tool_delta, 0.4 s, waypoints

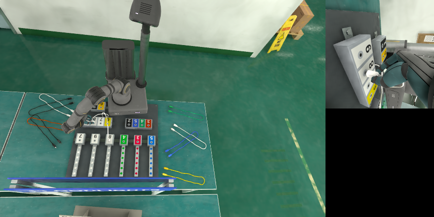R -320 1301 542, 64 77 5, -7 0 100, 1, tips 13 30 104, 13 50 105, 6 37 53. Base. Camera 1366, 13 88 46, 99 -15 0

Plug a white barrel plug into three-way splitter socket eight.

R505498507482500479499t506531483i507469482m500500500 B500500500
